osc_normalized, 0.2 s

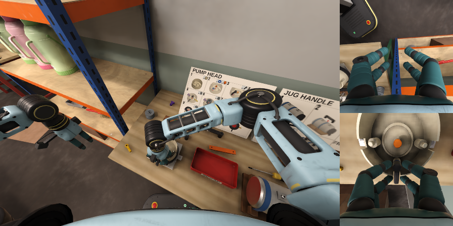R 308 48 54, -1 0 -100, -38 -92 0, 19, tips 19 -17 131, 19 19 131, -19 16 131, -19 -16 131. L 357 387 126, 0 0 -100, 49 87 0, 32, tips 19 24 131, 19 -24 131, -19 -24 131, -19 24 131. Base. Camera 130 2 598, 64 0 -77, 0 -100 0

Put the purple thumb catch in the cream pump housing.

[0.000, 0.000, 0.000, 0.000, 0.000, 0.000, 0.67, 0.000, -0.008, 0.000, 0.000, 0.000, 0.000, 0.000, 0.000, 0.000, 0.000, 0.000, 0.000, 0.000, 0.000, 0.000, 0.000, 0.000, 0.000, 0.43, 0.000, 0.000, 0.000, 0.000, 0.000, 0.000, 0.000, 0.000, 0.000, 0.000, 0.000, 0.000, 0.000, 0.000, 0.000]
